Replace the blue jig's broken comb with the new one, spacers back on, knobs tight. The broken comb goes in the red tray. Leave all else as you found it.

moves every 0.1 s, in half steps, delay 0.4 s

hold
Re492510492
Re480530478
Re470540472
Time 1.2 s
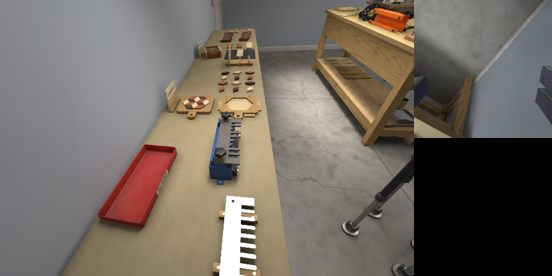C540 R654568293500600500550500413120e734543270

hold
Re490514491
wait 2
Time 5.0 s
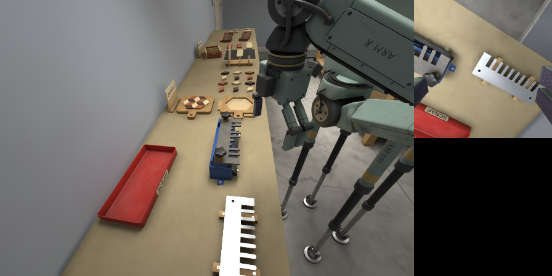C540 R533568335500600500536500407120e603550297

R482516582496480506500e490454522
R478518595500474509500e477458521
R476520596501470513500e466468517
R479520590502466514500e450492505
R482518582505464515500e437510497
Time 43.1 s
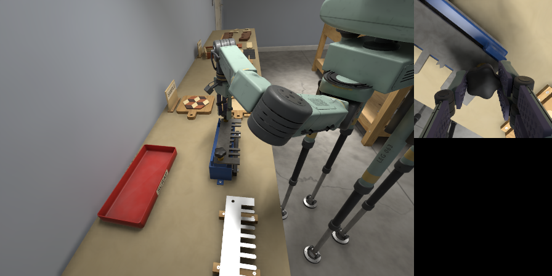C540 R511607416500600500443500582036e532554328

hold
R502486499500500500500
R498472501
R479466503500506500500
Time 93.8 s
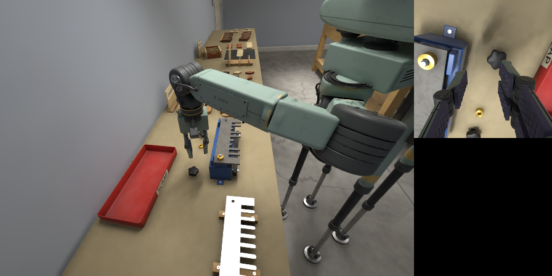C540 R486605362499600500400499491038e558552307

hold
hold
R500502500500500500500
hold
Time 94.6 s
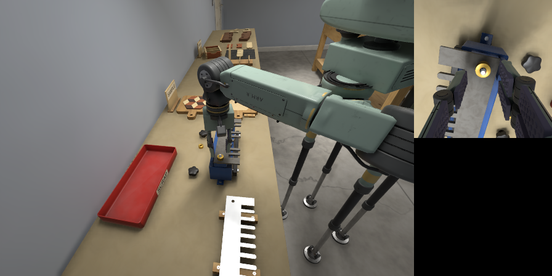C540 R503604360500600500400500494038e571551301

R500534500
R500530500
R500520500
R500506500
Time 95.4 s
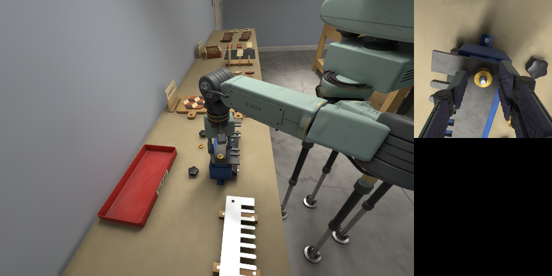C540 R503611360500600500400500494038e570553301

hold
hold
hold
hold
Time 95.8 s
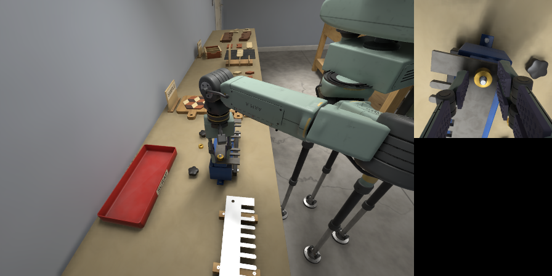C540 R503611360500600500400500494031e570553301

hold
hold
hold
R500482500
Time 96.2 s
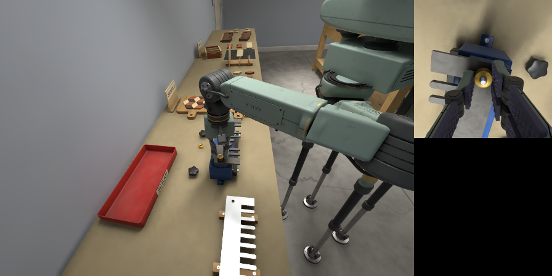C540 R503611360500600500400500494020e570553300

R500466500e502492504
R500458500e502488504
R498458501e499486507
R489458509
R477466521500502500500
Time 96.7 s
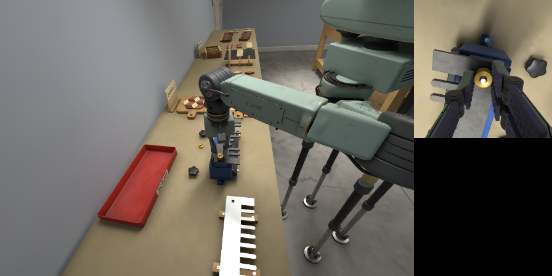C540 R503609360500600500400500494019e571553301

R458496538500504500500
R444530551500504500500e427510528
R440556557500506500500e409548522
R445566553501508502500e417560521
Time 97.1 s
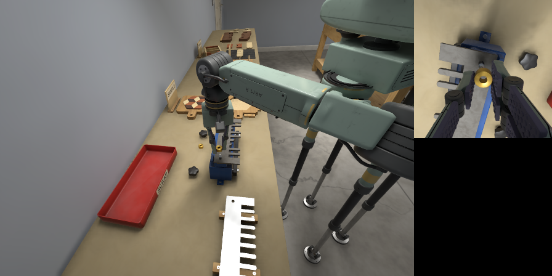C540 R501601362500600500400500494019e570550302

R449576549501508502500e429554522
R453580542499508503500e441540526
R460582537501508502500
R467582530501506502500
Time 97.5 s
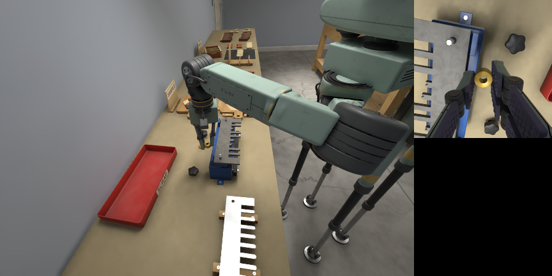C540 R491607372501600500400501498019e556552308

R478570520
R488554512
R495538504
R498530501
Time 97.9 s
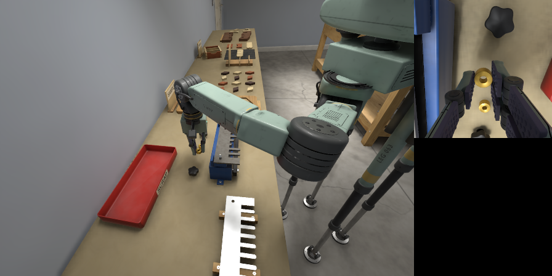C540 R482623380501600500400501504019e543562313

hold
R502504499
hold
hold
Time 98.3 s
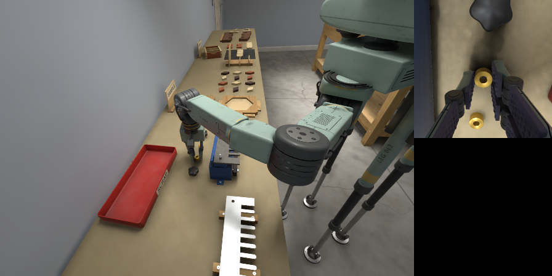C540 R479634382500600500400500504019e539568315

R500500500500502500516
hold
hold
hold
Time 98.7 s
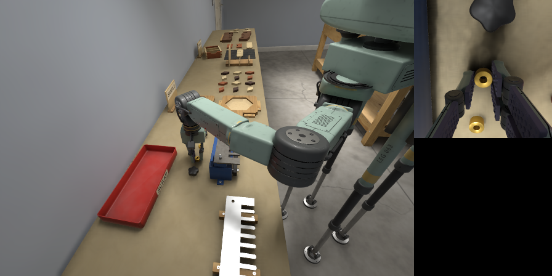C540 R480635382500600500400500504019e539568314

hold
hold
hold
R500490500
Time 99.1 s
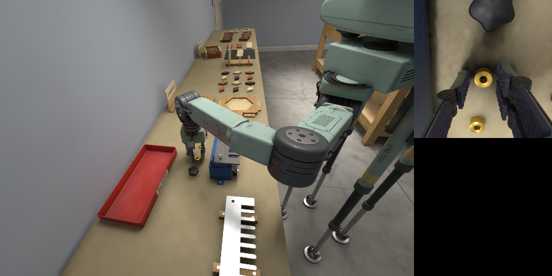C540 R480635382500600500400500505035e539568314

R500478500
R500458500
R504440500
R510414502500502500500
R519398505500506500540e515456504
R537396510499508498540e520458500
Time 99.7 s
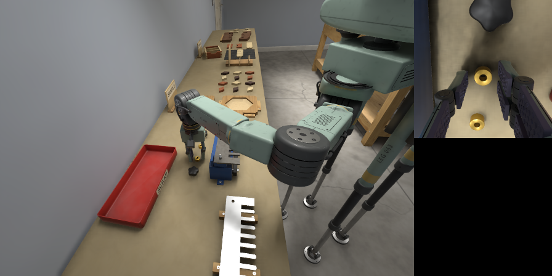C540 R479633382500600500400500505036e539567314

R554404513499508498540
R576424519499508498540
R593450523500508500540
R602484523500506500540
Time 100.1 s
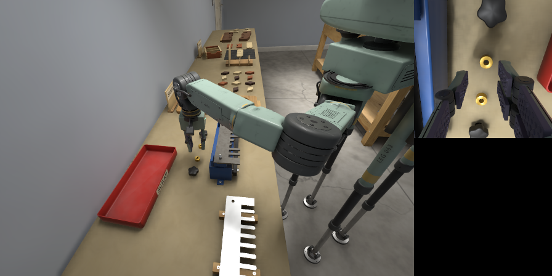C540 R481617383499600500400499507037e542560315

R600508524499504498538
R581526519501504497500e519508483
R554532513
R524524505
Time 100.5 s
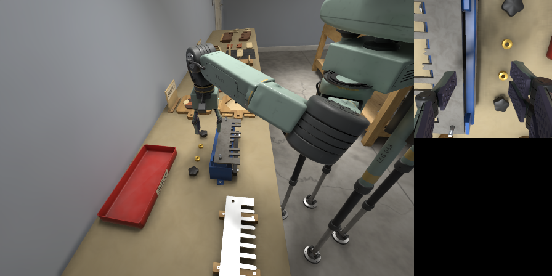C540 R496601386499600500401499512068e548552313

hold
R501502502
hold
hold
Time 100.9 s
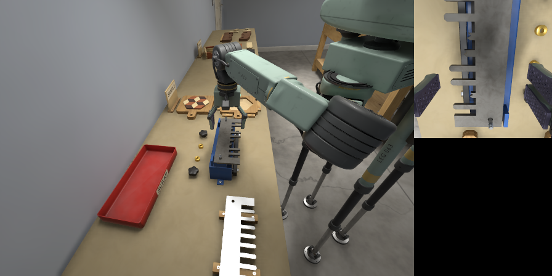C540 R512604390499600500401499515103e553552310

hold
R500520500
R500540500
R500550500
R500544500
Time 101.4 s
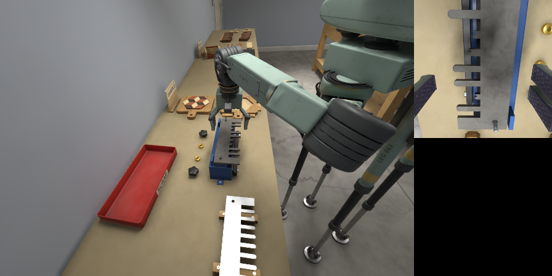C540 R513606390500600500401500515106e553552309

R500528500
hold
R500500500
R500498500500500500460
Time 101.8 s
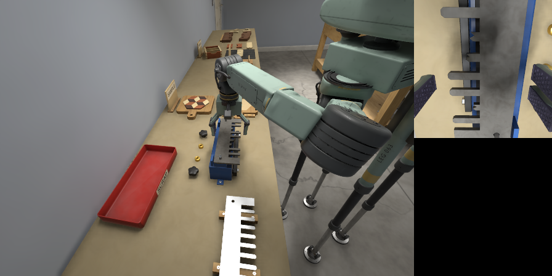C540 R513613390500600500401500515106e552554309

R500500500500500500460
R500500500500500500460
R500500500500500500460
R500500500500500500460
R500500500500500500460
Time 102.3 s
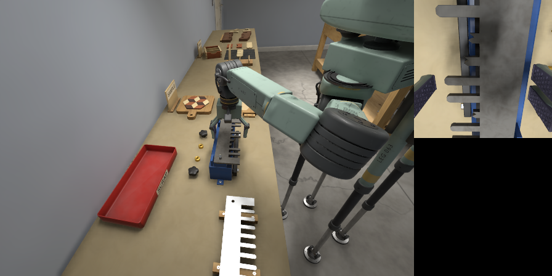C540 R513616390500600500401500515106e552556309

R500500500500500500490
R500500500500500500490
R500500500500500500490
hold
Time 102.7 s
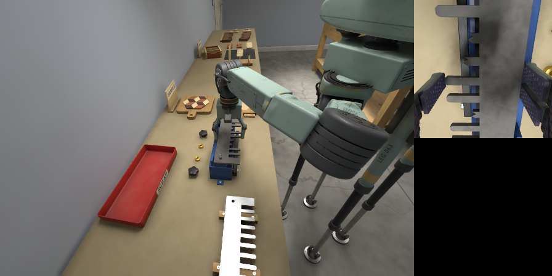C540 R513616390500600500401500515088e552556309

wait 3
R500478500
R500456500e505488502
R500442500e505482507
R495444498e505480507
R469454490501500506500e504486505
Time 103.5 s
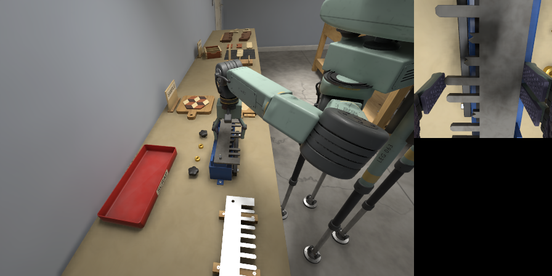C540 R513616390500600500401500515087e552556309

R440466478500500515500e504498498
R416482469501500526500
R406496465500502535500
R406506465498502540500
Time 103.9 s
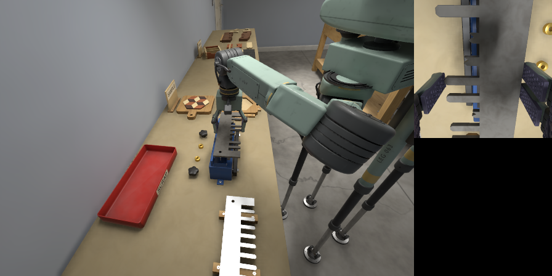C540 R513606390500600500401500515087e553552309

R403510464496500541500
R401514463496500537500
R393516460497502532500
R393520460497502519500
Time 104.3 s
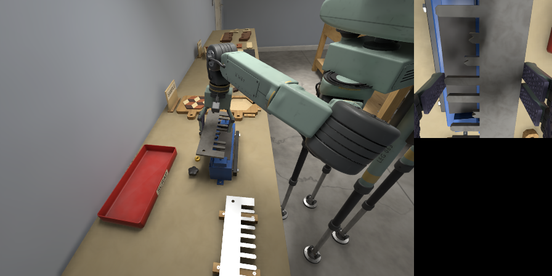C540 R498602385485599501402485516087e555553308

R393524460495502504500
R393528460497500488500e436526533
R395528461498500477500
R408528464499500468500
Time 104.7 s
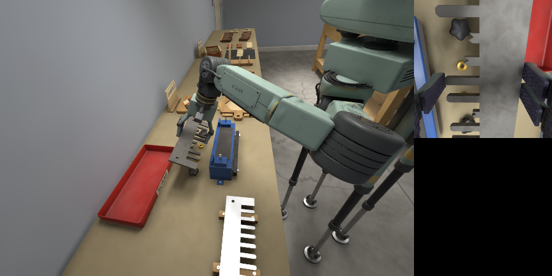C540 R477605377461592499409462517087e556557306

R418526468500502465500
R424530472502502464500
R424536472503500466500
R436540478500500476500
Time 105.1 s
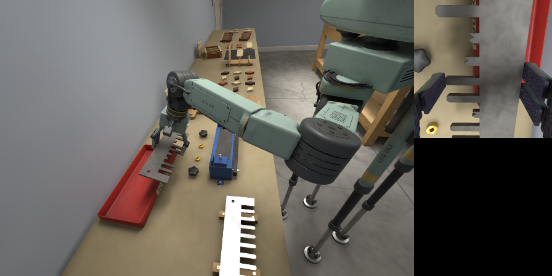C540 R456610369467594498407468518087e544562312

R454538485500500485500
R476528491
R492516497499500498500
R500508500
